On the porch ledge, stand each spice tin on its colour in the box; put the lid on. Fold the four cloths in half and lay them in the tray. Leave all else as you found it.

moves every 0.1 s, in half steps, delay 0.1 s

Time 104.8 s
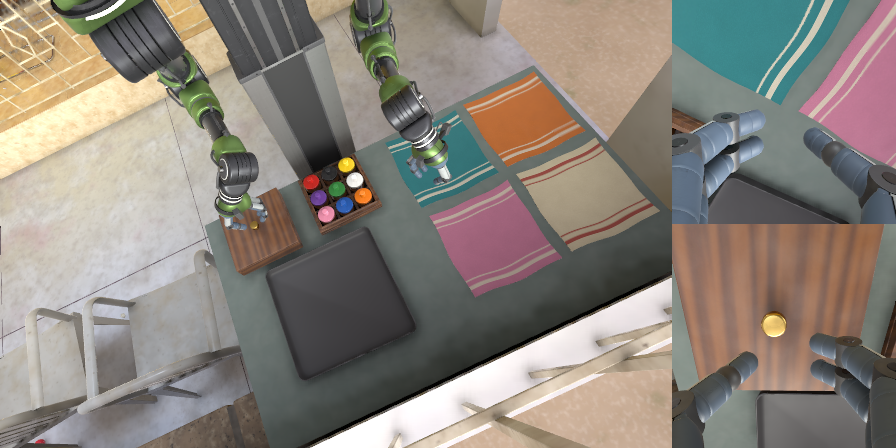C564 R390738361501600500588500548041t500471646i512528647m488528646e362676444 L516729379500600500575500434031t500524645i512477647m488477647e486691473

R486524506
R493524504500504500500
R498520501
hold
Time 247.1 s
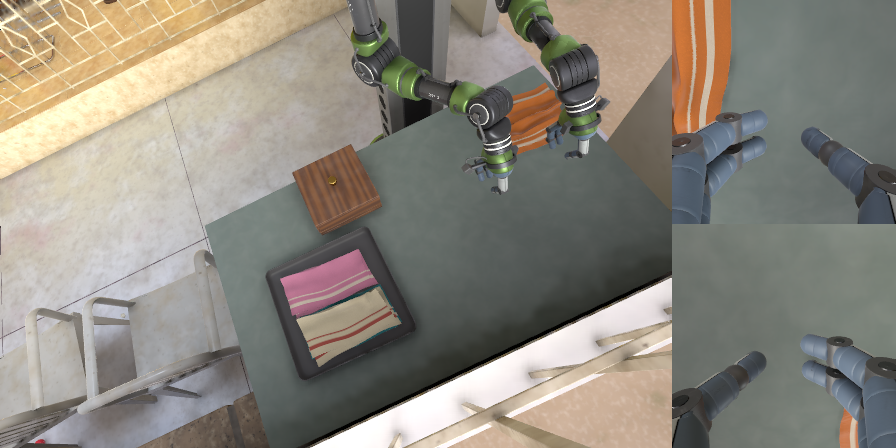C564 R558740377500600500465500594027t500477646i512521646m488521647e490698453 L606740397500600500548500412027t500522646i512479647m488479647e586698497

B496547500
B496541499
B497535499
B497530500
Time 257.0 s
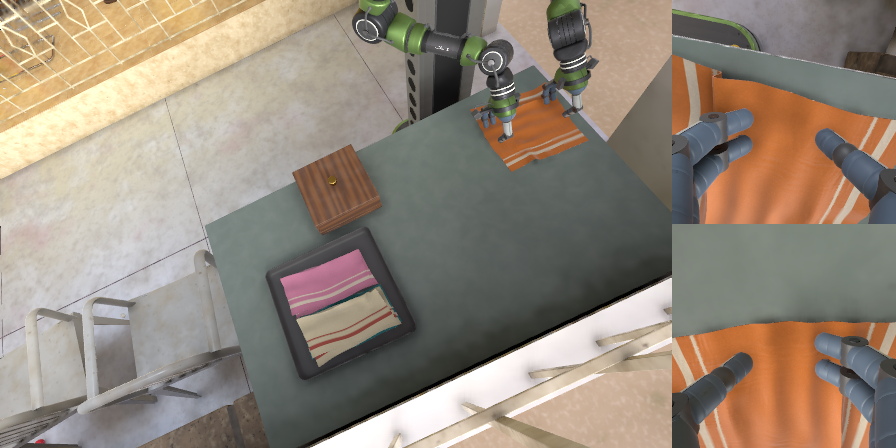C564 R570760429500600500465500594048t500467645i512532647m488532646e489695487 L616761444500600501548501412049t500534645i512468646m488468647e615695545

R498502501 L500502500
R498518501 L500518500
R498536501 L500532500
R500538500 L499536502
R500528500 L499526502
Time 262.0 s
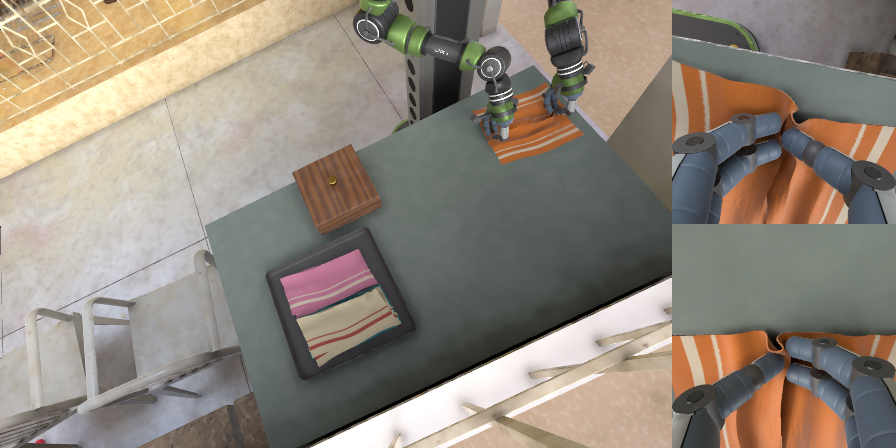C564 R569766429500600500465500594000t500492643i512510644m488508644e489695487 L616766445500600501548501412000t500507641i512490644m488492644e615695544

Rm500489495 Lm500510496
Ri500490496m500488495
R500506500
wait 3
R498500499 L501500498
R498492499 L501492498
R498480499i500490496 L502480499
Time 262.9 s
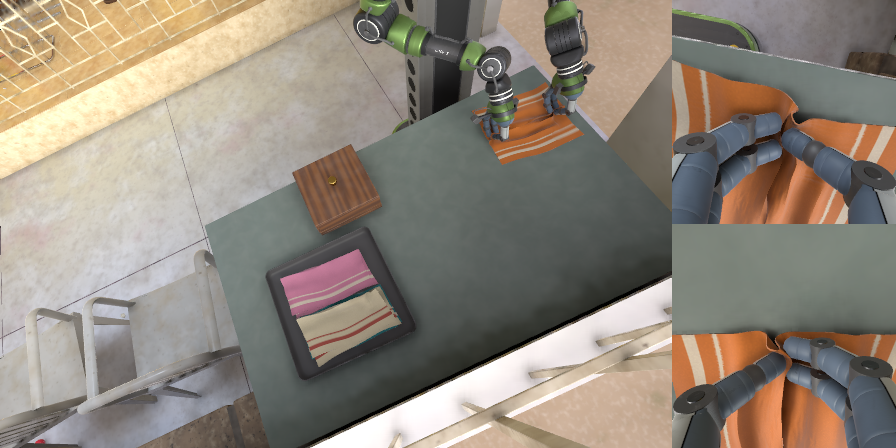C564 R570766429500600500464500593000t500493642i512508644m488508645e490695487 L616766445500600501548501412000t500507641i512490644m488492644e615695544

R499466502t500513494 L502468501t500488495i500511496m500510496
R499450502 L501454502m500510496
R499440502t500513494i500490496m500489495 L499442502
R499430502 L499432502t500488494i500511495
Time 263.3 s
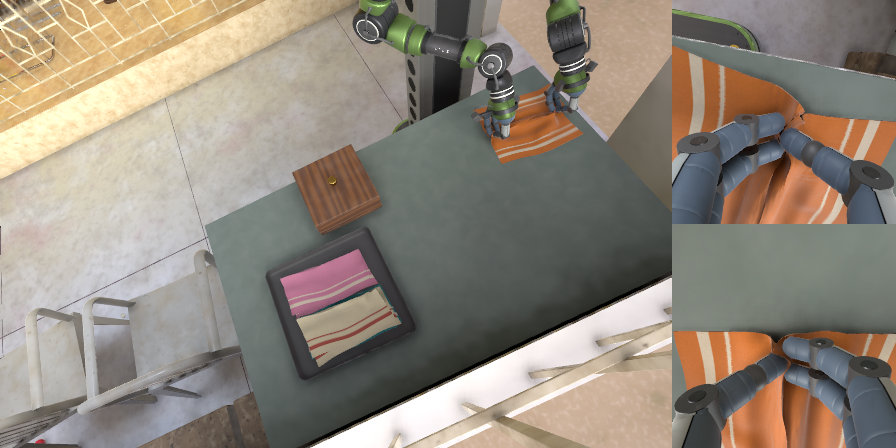C564 R570762429500600500465500594000t500494642i512508644m488507644e489695487 L616762444500600501548501412000t500506641i512492644m488493644e615695545

R499422502 L500424500m500511495
R500414500t500513493 L500418500i500512495
R500412500i500489495m500488495 L500414500499498502500
R501412498 L500414500
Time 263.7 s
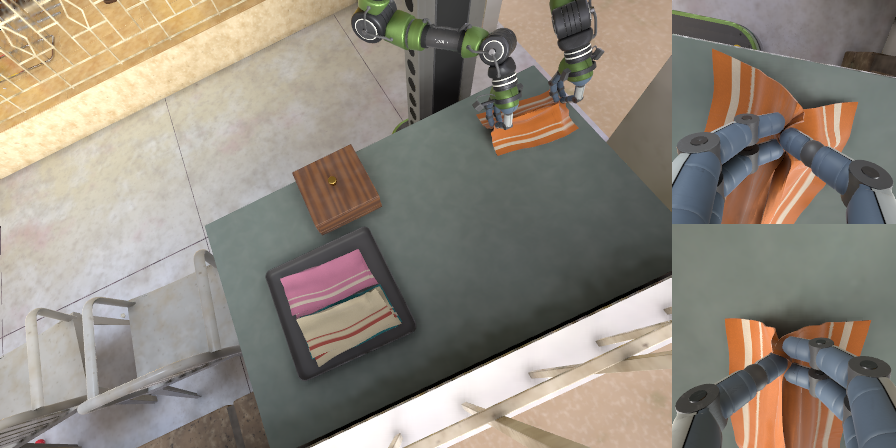C564 R569750429500600500465500594000t500494642i512508644m488507644e488694488 L616751444500600500548500412000t500506642i512492644m488493644e615694546

R504414495 L501416498
R507420483 L505422489500500500500
R513430470 L511428478
R522440454t500514493 L517438463
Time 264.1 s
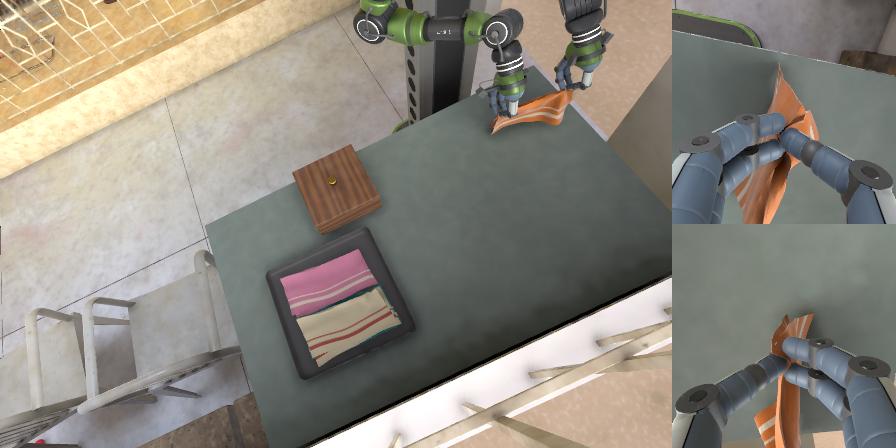C564 R570736428500600500465500594000t500494642i512508644m488507645e490695487 L616738444499600500548500413000t500506642i512492645m488493644e614695544

R527450443 L525446451
R533458433 L529456440
R534468429 L533464433
R535476425 L534474429
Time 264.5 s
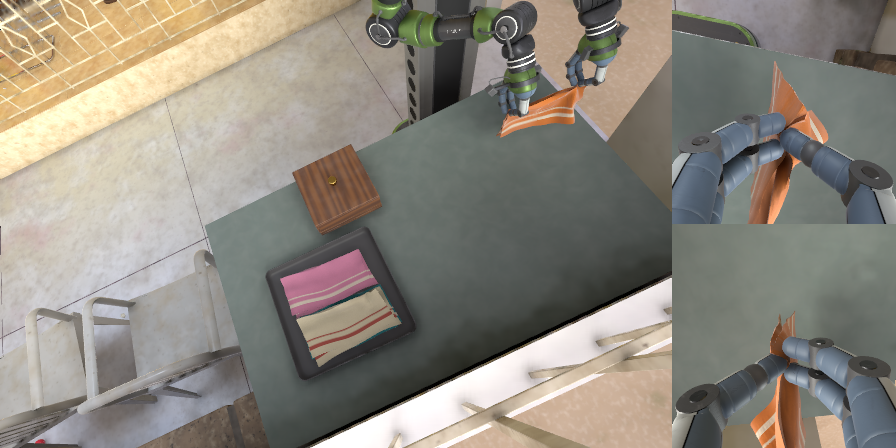C564 R574728420500600500465500594000t500494642i512508644m488507645e499697483 L620728437499600500548501412000t500506642i512492645m488493644e613697535

R536486423 L534480427
R536492421 L535488425
R536496421 L535492425
R536498421 L535496425
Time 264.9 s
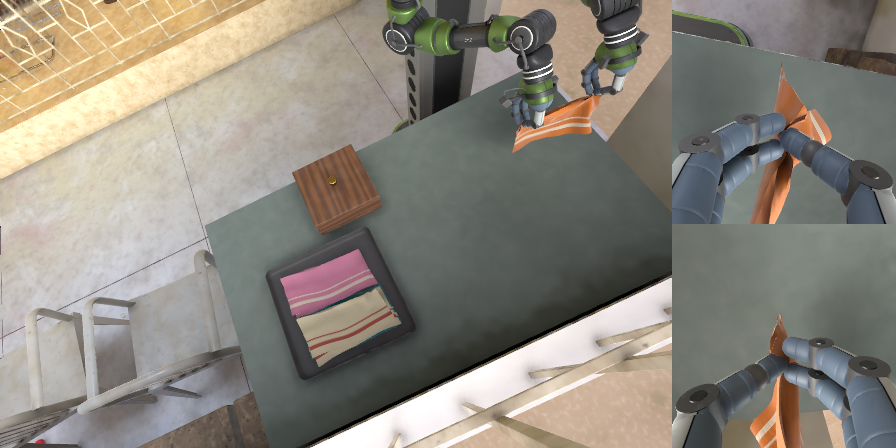C564 R580725408500600500465500594000t500494642i512508644m488507645e511698475 L625725425499600500548501412000t500506642i512493645m488493644e612698522

R536498421 L536498423
R536498421 L538498424
R536498423 L535498425
R532498428 L533498433
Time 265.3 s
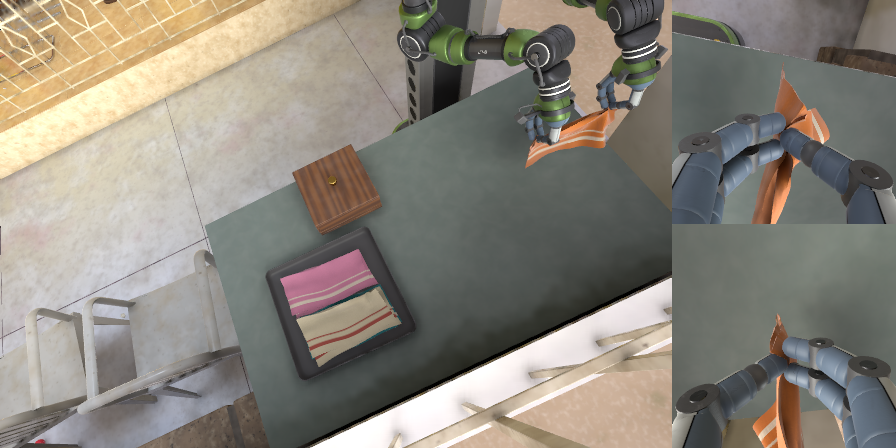C564 R585725395500600500465499594000t500494642i512508644m488507645e520698467 L631725413499600501548501412000t500506642i512493645m488493644e614698509

R530498436 L529498440
R525498445 L524498449
R520498454 L520498456
R515498465 L516498467
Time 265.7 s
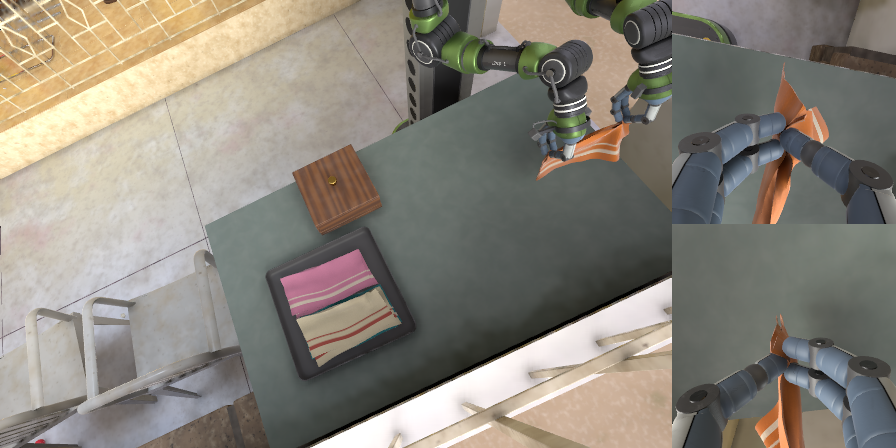C564 R591725384500600500465500594000t500494642i512508644m488507645e527696459 L636725402499600501548501412000t500506642i512493645m488493644e616696499

R512498474 L511498476
L507498485498500499500
hold
R500498500
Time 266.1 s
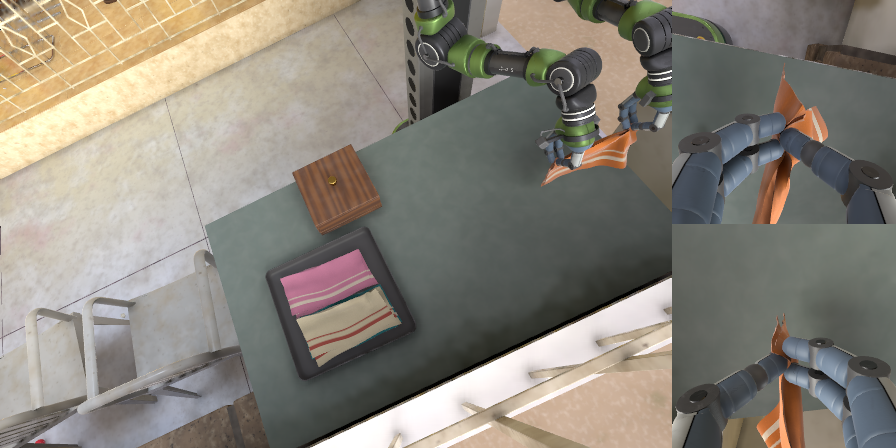C564 R593725378500600500465500594000t500494642i512508644m488507645e530694455 L638725397499600500548501412000t500506642i512493645m488493644e617695494

L499498502
hold
hold
hold
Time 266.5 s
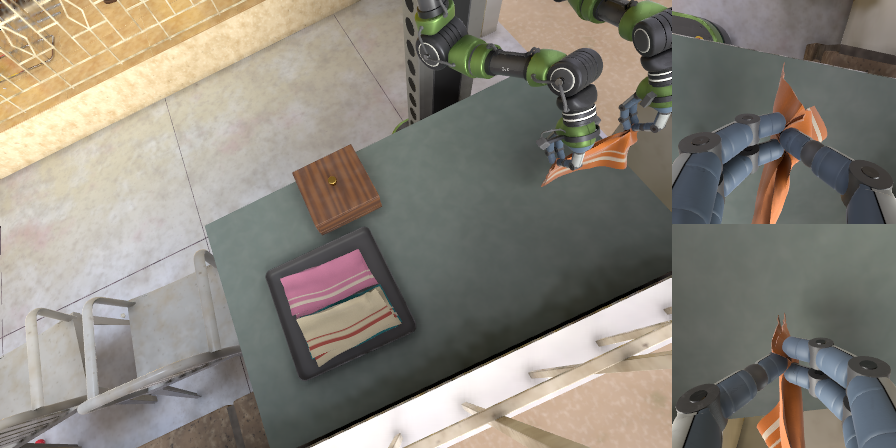C564 R593725378500600500465500594000t500494642i512508644m488507645e530694455 L638725397499600500548500412000t500506642i512493645m488493644e617695494

hold
hold
hold
hold
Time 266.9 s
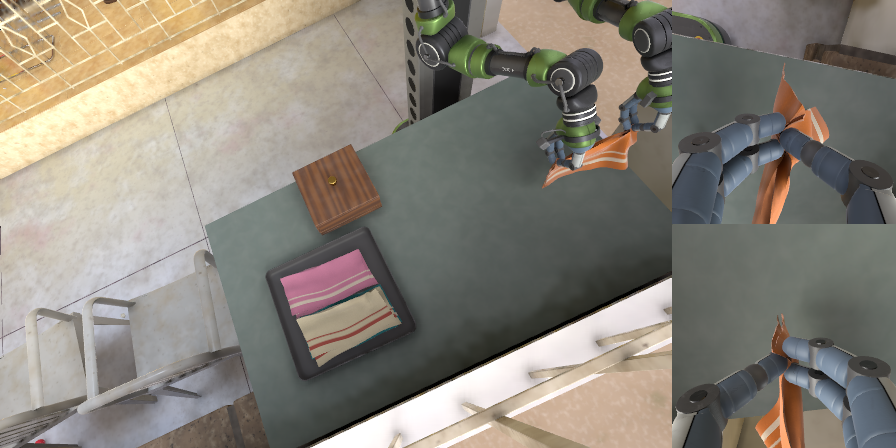C564 R593725378500600500465500594000t500494642i512508644m488507645e530694455 L638725397499600500548500412000t500506642i512493645m488493644e617695494

hold
hold
hold
hold
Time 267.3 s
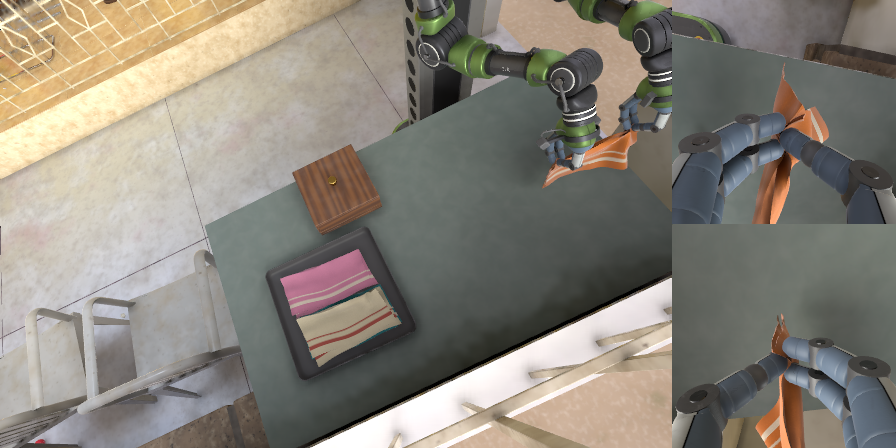C564 R593725378500600500465500594000t500494642i512508644m488507645e530694455 L638725397499600500548500412000t500506642i512493645m488493644e617695494

B500498500
B501494500
B501489500
B501482500
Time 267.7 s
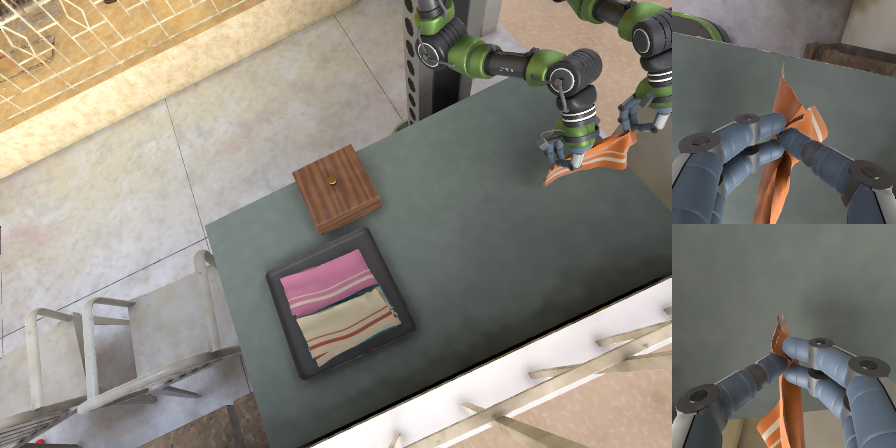C564 R592725378500600500465500594000t500494642i512508644m488507645e529694454 L638725397499600500548500412000t500506642i512493645m488493644e616695494

B502476501
B503469501
B503464501
B503458500
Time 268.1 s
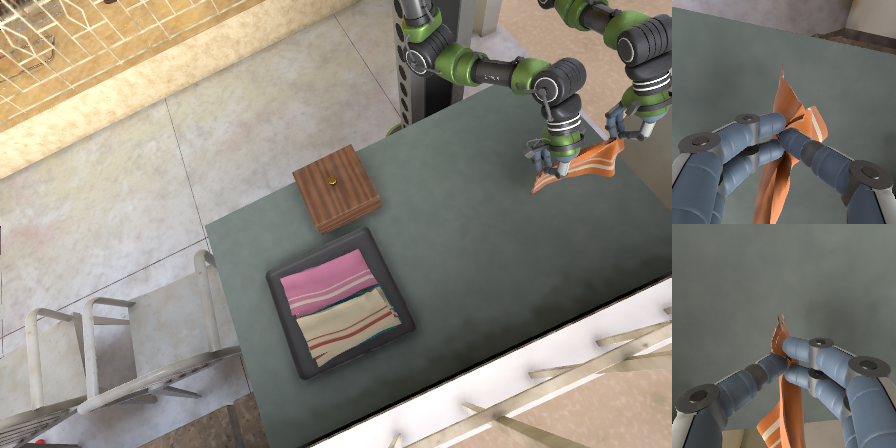C564 R583725373500600500464500593000t500494642i512508644m488507645e521694450 L628725392499600500548500413000t500506642i512493645m488493644e608695489

B504453501
B505448501
B505444501
B505440501
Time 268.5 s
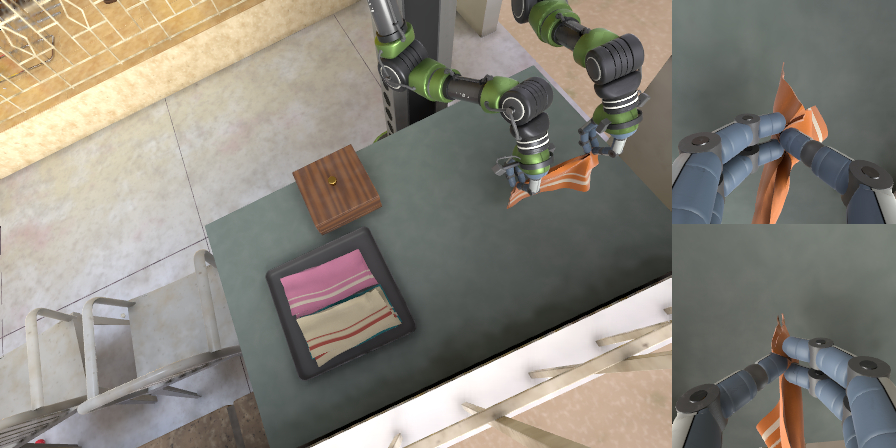C564 R566725363500600500464500593000t500494642i512508644m488507645e505694441 L611725382499600500549500413000t500506642i512493645m488493644e591695480

B505437502
B506433502
B506430501
B506428501
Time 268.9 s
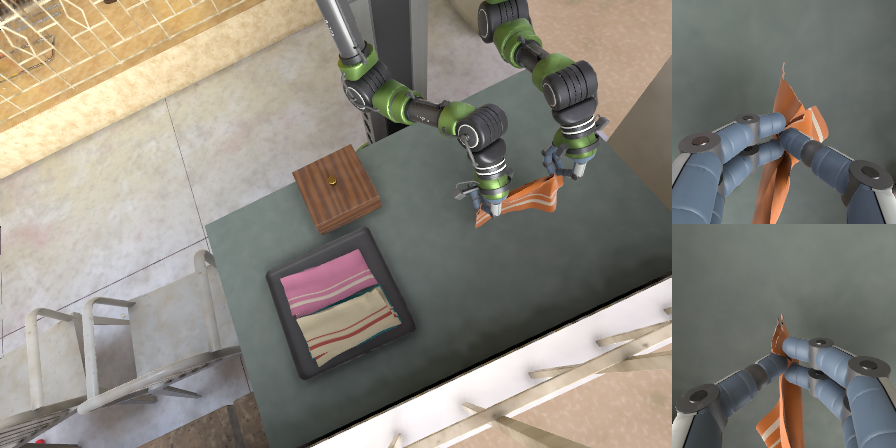C564 R543725351500600500464500593000t500494642i512508644m488507645e482694428 L588725370499600500549500413000t500506642i512493645m488493644e568695468

B506426501
B507425502
B507424502
B507424502
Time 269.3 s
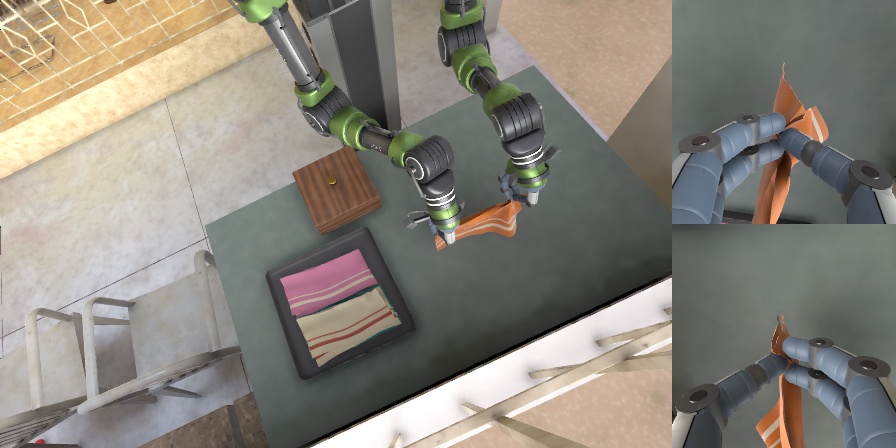C564 R516725336500600500463500593000t500494642i512508644m488507645e456694414 L561725355499600500549500413000t500506642i512493645m488493644e542695454

B506424501
B506426501
B506427501
B507429502
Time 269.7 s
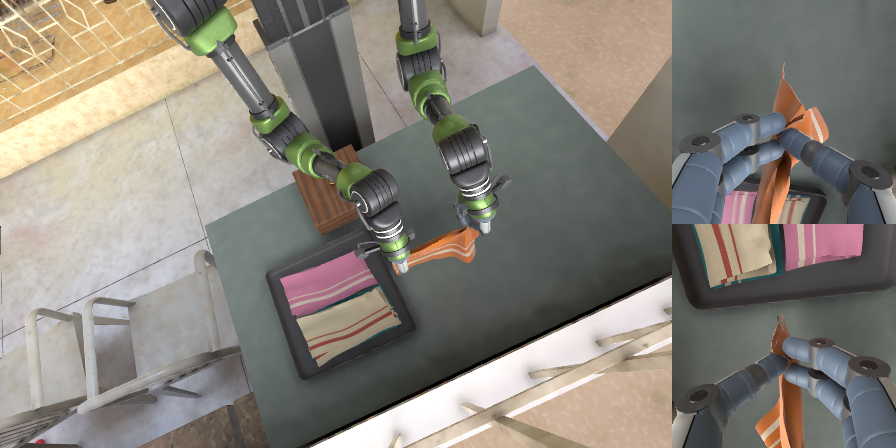C564 R489725321500600500463500593000t500494642i512508644m488507645e429694398 L534725340499600500550500413000t500506642i512493645m488493644e514695439

B506431502
B506434501
B505437501
B505442501
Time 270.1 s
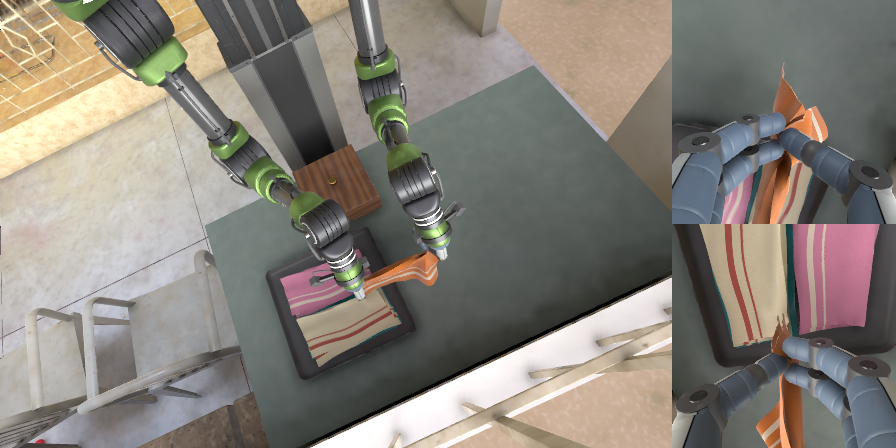C564 R465725307500600500463500593000t500494642i512508644m488507645e404694384 L510725326499600500550500413000t500506642i512493645m488493644e489695425

B505446501
B504450501
B504455501
B503461501
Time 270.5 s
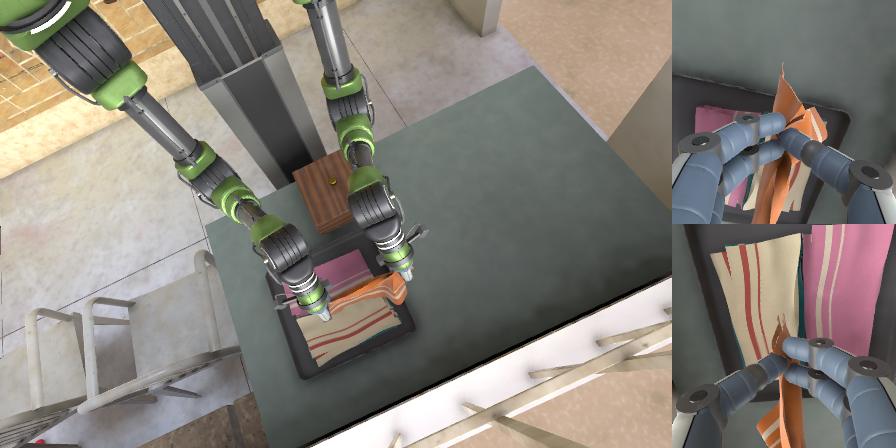C564 R446725296500600500462500593000t500494642i512508644m488507645e384694372 L491725316499600500550500414000t500506642i512493645m488493644e470695414

B503467501
B502472501
B502478500
B502484500
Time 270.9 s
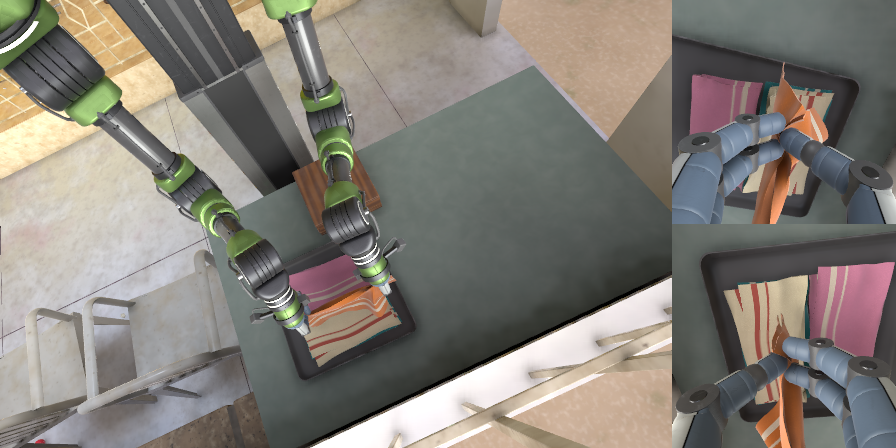C564 R435725289500600500462500593000t500494642i512508644m488507645e372694365 L480725309499600500551500414000t500506642i512493645m488493644e457695407

B501491500
hold
hold
hold
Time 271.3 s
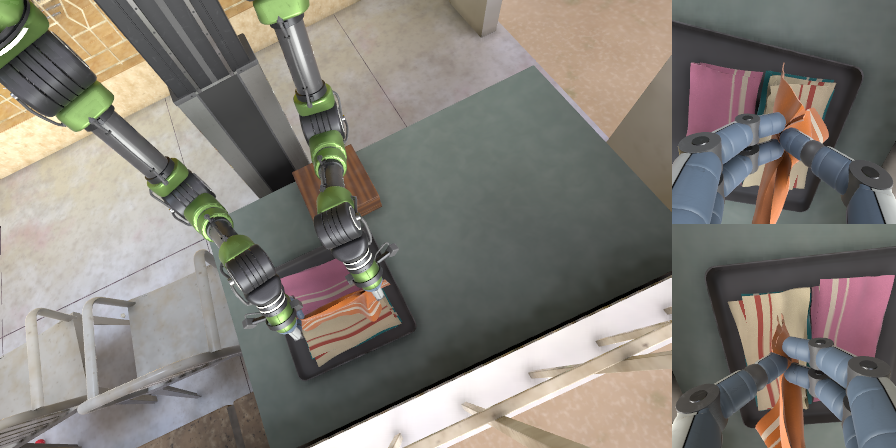C564 R432725288500600500462500593000t500494642i512508644m488507645e368694363 L477725308499600500551500414000t500506642i512493645m488493644e453695404

hold
hold
hold
R496500501498500499500 L496500501
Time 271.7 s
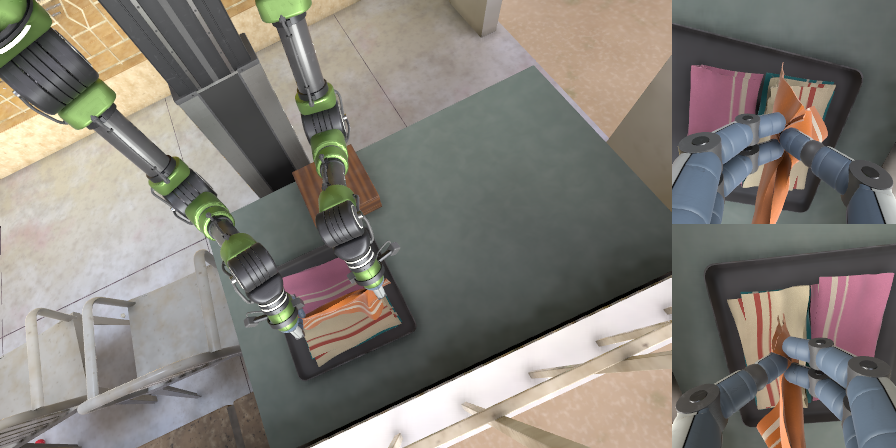C564 R433725288500600500462500593000t500494642i512508644m488507645e368694363 L478725308499600500551500414000t500506642i512493645m488493644e453695404

R498502501 L498502501498500499500
R495504503494500498500 L496504501495500496500
R495506503495500496500 L494506500493500496500
R491508503491502495500 L492508500491502495500
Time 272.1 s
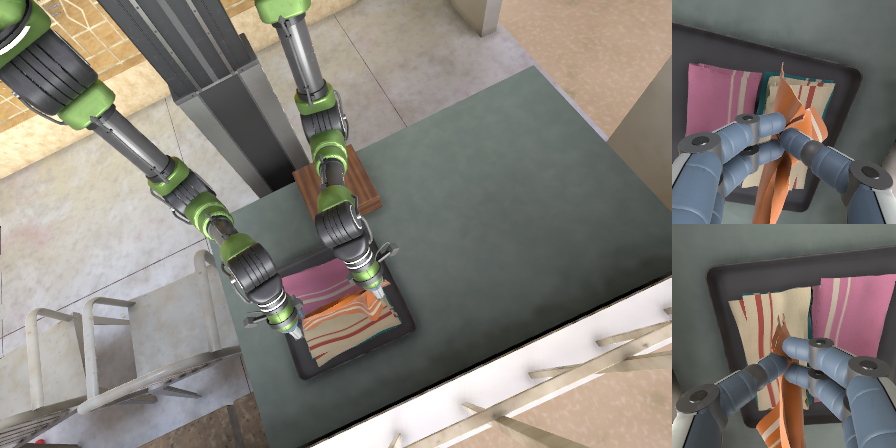C564 R432725288500600498462502593000t500494642i512508644m488507645e367695363 L477725308500600498551499414000t500506642i512493645m488493644e453695405

R489510501491502495500 L490510499491502495500
R487514500489502495500 L488512498489502495500
R487516502487502494500 L488514498487502494500
R485518502485502493500 L486518498486502492500
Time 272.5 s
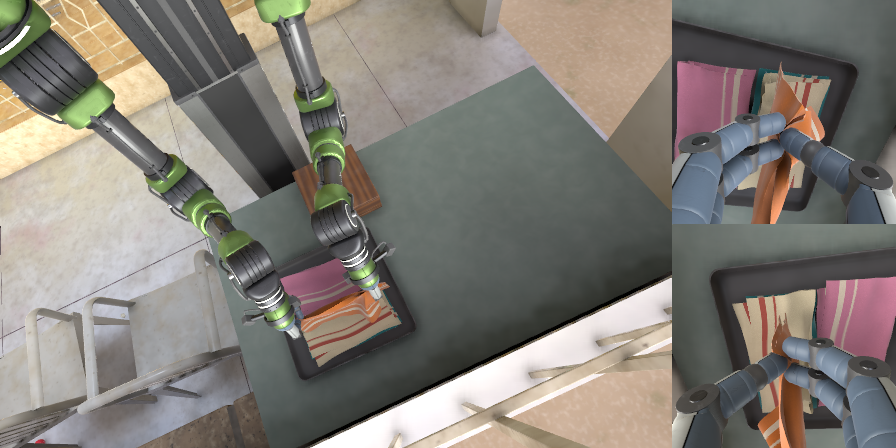C564 R431727288503600494463507593000t500494642i512508644m488507645e364696366 L476727307503600493550493414000t500506642i512493645m488493644e452696408

R482520503483502493500 L486518498484502491500
R482520505484502491500 L483520501484502491500
R483522509484502491500 L484520506484502491500
R483520516486500492500 L481522513485502493500
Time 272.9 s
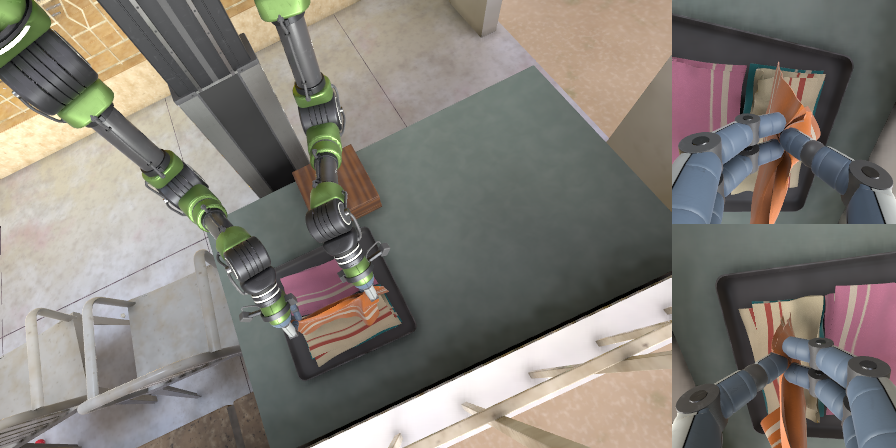C564 R429730288507599485465516592000t500494642i512508644m488507645e359697371 L474730307507599485548483414000t500506642i512493645m488493644e451697413

R482522524487500494500 L483522522489500495500
R482522532490500497500 L482522532490500497500
R482522539490500497500 L483522537491500495500
R484522541493500496500 L482522540491500495500
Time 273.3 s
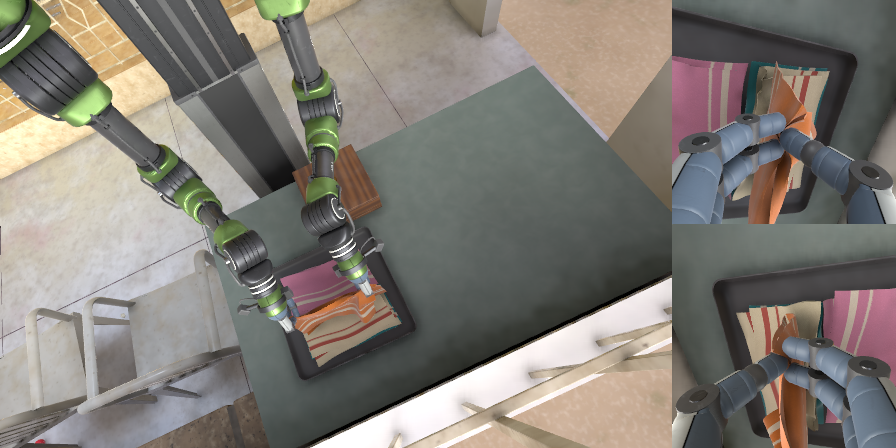C564 R426734291510597479466523591000t500494642i512508644m488507645e353698377 L471734310510597479547477415000t500506642i512493645m488493644e449698420

R483522543493500496500 L483522543493500496500
R483522543493500496500 L483522543492500498500
R481522542492500498500 L483522543492500498500
R483524543493500496500 L483526543493500496500
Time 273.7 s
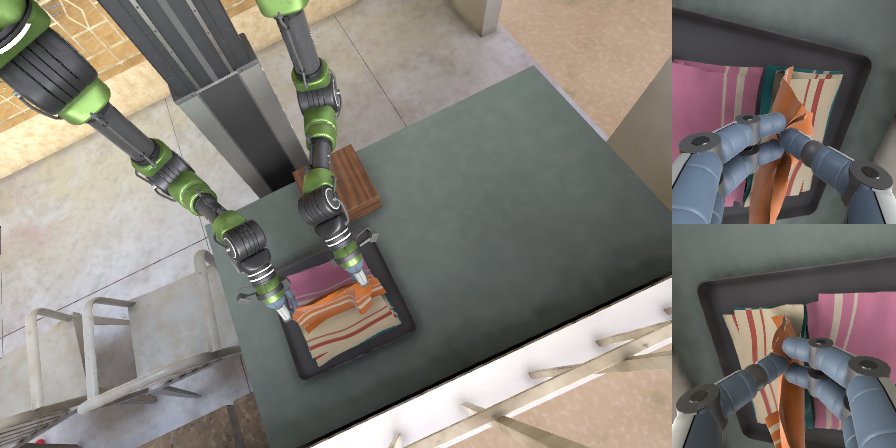C564 R424737297512596475466528590000t500494642i512508644m488507645e347698383 L468737316512596475547472416000t500506642i512493645m488493644e448698429

R484528541493500496500 L484526541493500496500
R484530539 L484528539
R485530537494500498500 L485530537494500498500
R485532535494500498500 L485532535494500498500
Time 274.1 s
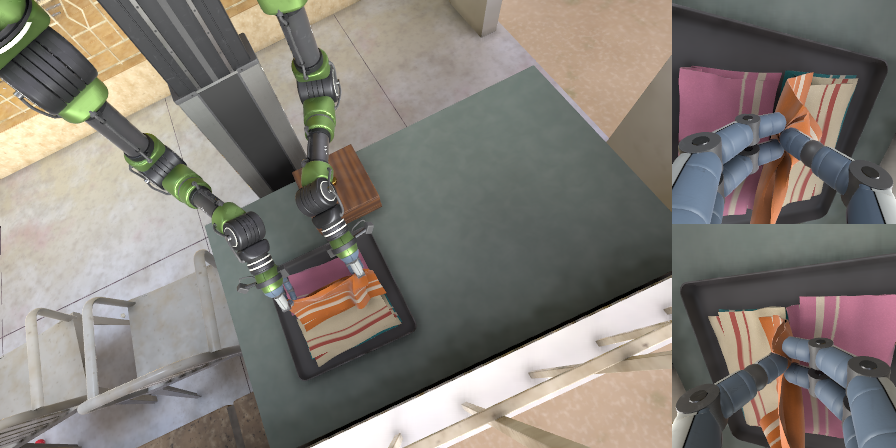C564 R421742304514595471467532589000t500494642i512507644m488507645e341698388 L466742322514595471546468417000t500506642i512493645m488493644e448698438

R485534535494500498500 L485534535494500498500
R485534535495500496500 L485534535495500496500
R485532537495500496500 L485534535495500496500
R485532535495500496500 L485532535495500496500
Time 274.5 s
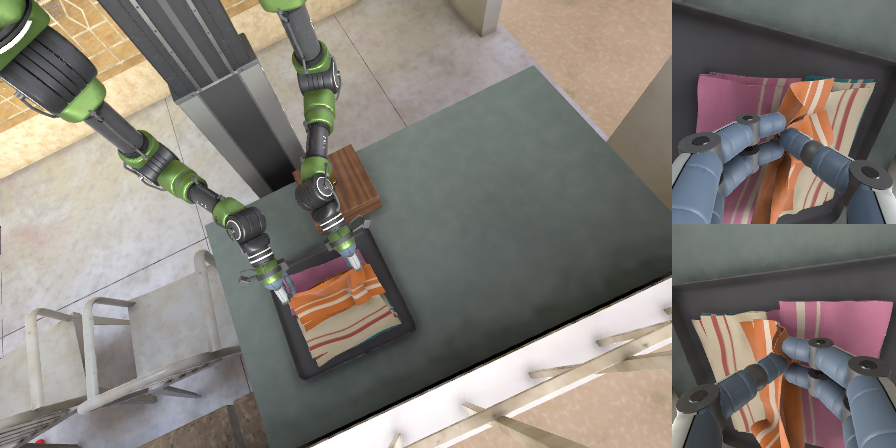C564 R419747309515594469467535588000t500494642i512507644m488507645e335697392 L464747327515594469546465418000t500506642i512493645m488493644e449697445

R485534535494500498500 L485534535494500498500
R485534535494500498500 L485532535494500498500
R485534535494500498500 L485534535494500498500
R486530533495500496500 L486530533
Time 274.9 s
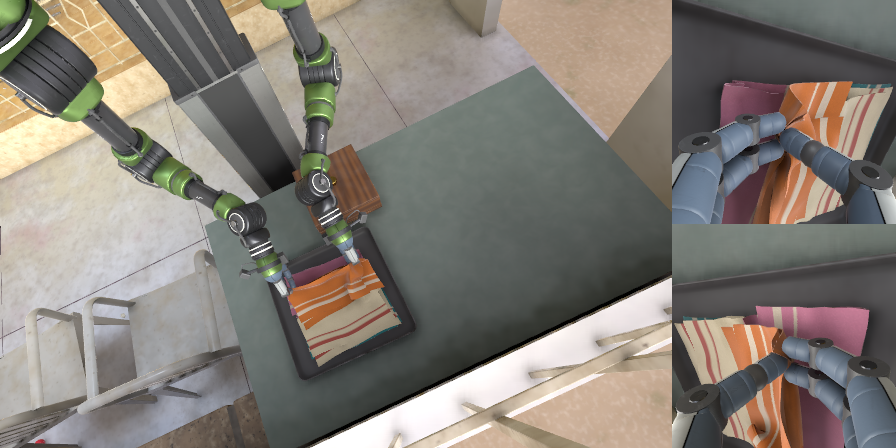C564 R417753314516593466467538587000t500494642i512507644m488507645e330696394 L462752332516593466545462419000t500506642i512493645m488493644e450696450

R486528531 L488530532494500498500
R488526528497500497500 L489526528
R491522524496500499500 L491522524496502499500
R492520521496500499500 L492518521
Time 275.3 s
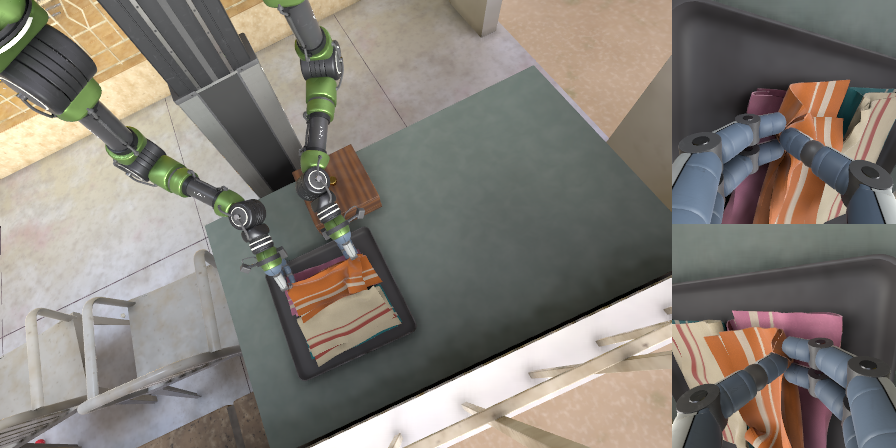C564 R415757319517592464468540586000t500494642i512507644m488507645e326695394 L460757337517591463545460420000t500506642i512493645m488493644e451695455

R493516517 L493516517499500498500
R494512513 L493514515499500498500
R497508511498500499500 L495510511
R498506508 L498506508498500499500
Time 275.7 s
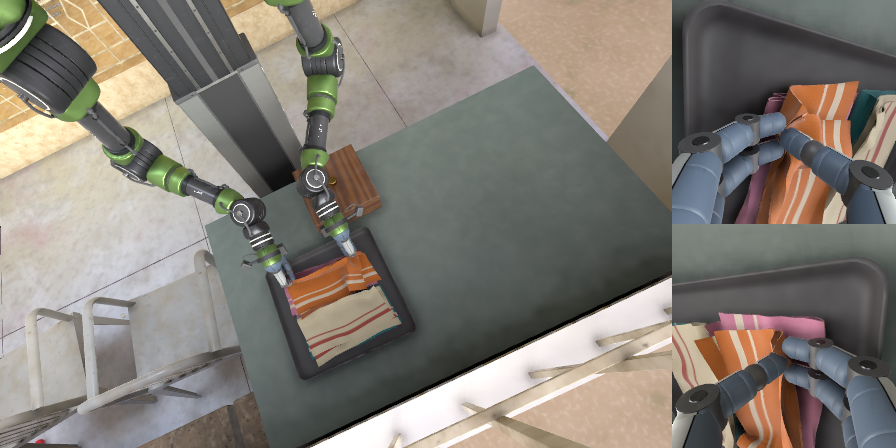C564 R414760321517591462468541585000t500494642i512507644m488507645e324694394 L459760340518591462544458421000t500506642i512493645m488493644e452694457

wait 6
L499498502
hold
hold
Rt500511494i500491496m500490495 Lt500490495i500509496m500509496
